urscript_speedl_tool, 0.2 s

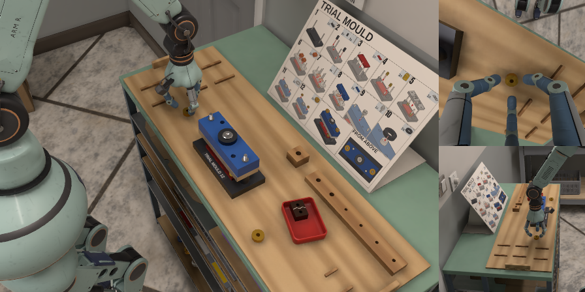R -104 798 850, 0 100 0, -45 0 90, 44, tips 0 -30 146, 26 15 146, -26 15 147. Base. Camera 848, -1 75 66, 100 2 0

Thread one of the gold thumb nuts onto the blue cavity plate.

speedl(in_tool([0.000, 0.000, 0.067, 0.00, 0.00, 0.00]), a=5)
rq_move(175)
set_thumb([0.000, 0.000, 0.000])
set_index([0.000, 0.000, 0.000])
set_middle([0.000, 0.000, 0.000])
set_base([0.000, 0.000, 0.00])
